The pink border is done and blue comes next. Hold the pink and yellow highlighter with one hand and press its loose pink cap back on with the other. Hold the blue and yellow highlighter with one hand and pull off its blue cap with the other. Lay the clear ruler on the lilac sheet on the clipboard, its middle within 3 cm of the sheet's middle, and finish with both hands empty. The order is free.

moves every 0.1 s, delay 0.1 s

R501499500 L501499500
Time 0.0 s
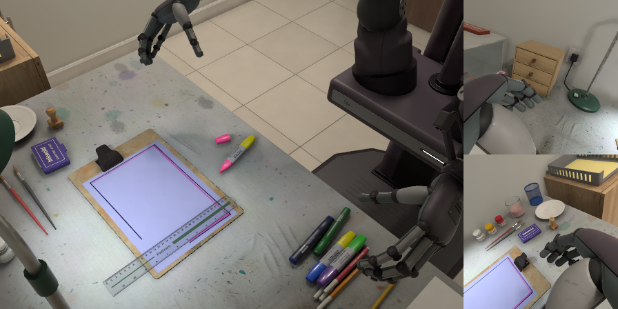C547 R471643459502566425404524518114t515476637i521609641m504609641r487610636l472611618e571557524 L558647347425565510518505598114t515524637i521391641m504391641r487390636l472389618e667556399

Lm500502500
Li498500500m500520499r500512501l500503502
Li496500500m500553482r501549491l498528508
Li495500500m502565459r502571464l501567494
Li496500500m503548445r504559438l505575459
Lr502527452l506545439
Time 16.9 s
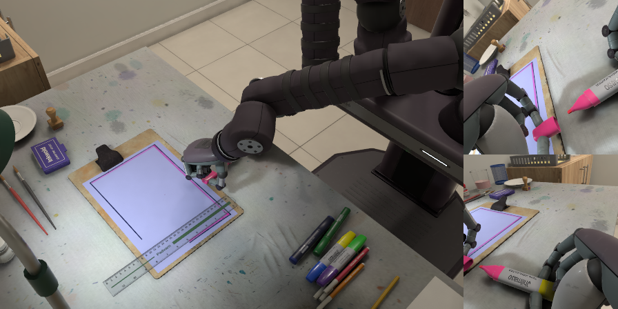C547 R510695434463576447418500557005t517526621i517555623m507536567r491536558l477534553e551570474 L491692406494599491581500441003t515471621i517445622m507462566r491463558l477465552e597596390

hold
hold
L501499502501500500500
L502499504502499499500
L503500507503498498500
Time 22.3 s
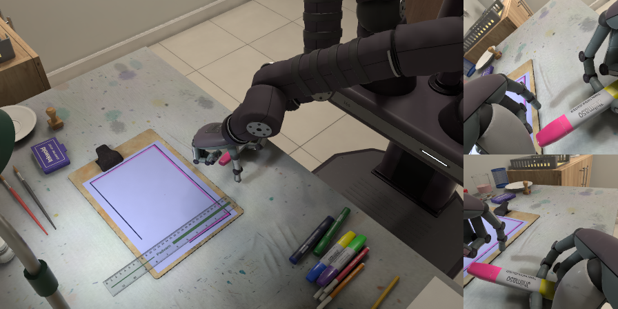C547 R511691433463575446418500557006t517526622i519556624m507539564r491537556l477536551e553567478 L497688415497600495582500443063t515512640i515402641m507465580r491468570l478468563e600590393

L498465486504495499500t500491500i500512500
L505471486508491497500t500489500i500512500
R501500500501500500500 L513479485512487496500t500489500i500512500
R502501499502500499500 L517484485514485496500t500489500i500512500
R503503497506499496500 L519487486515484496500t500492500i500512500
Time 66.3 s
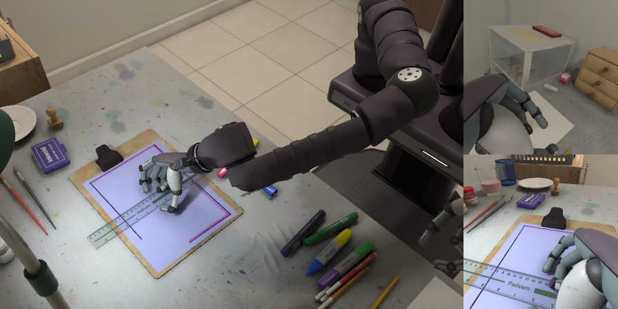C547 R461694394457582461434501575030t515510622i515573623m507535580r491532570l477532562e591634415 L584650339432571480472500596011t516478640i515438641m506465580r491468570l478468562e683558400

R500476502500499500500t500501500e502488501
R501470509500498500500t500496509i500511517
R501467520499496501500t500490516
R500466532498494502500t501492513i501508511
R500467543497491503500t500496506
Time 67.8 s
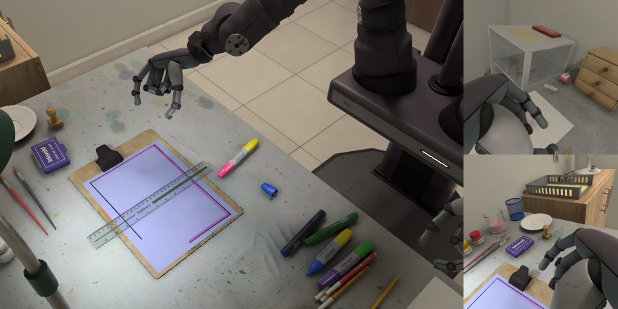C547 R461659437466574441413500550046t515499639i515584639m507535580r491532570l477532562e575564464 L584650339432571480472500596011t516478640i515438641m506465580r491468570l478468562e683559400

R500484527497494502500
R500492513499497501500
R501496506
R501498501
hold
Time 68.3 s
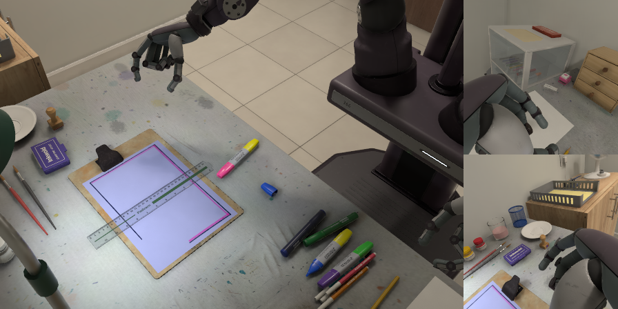C547 R461652448470571436409500542046t515499639i515584639m507535580r491532570l477532562e571557486 L584650339432571480472500596011t516478640i515438641m506465580r491468570l478468562e683559400

hold
hold
hold
hold
hold
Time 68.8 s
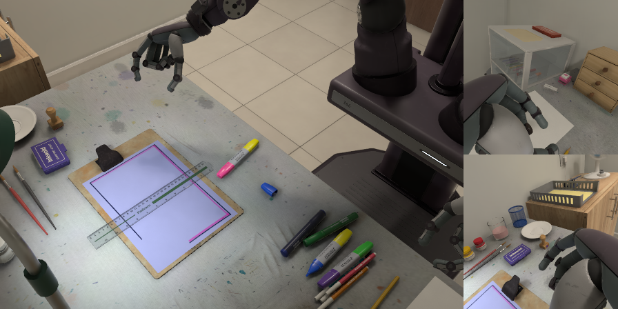C547 R461652448470571436410500543046t515499639i515584639m507535580r491532570l477532562e571557486 L584650339432571480472500596011t516478640i515438641m506465580r491468570l478468562e683559400

hold
hold
hold
hold
hold
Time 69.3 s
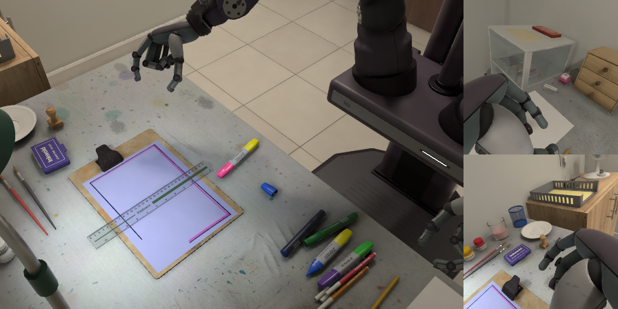C547 R461652448470571436410500543046t515499639i515584639m507535580r491532570l477532562e571557486 L584650339432571480472500596011t516478640i515438641m506465580r491468570l478468562e683559400

done
